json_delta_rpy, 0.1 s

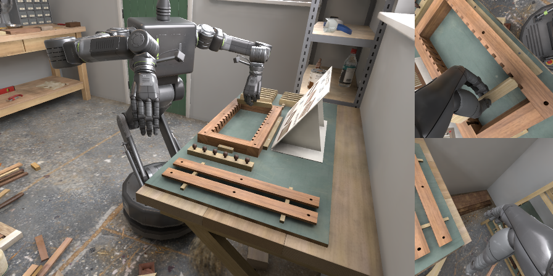R 591 -335 986, 0 0 -100, 91 -41 0, 96, tips 15 -12 123, 21 106 124, 4 106 125, -13 107 122, -28 104 102. L 369 283 866, -18 44 -88, -41 78 47, 0, tips 15 -39 124, 22 -55 125, 7 -54 125, -10 -43 55, -22 -41 51. Base. Camera 1270 -648 1333, -70 53 -47, 58 81 5

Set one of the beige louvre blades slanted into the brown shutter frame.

{"left": {"position": {"x": -1.4, "y": 2.0, "z": -3.4}}}
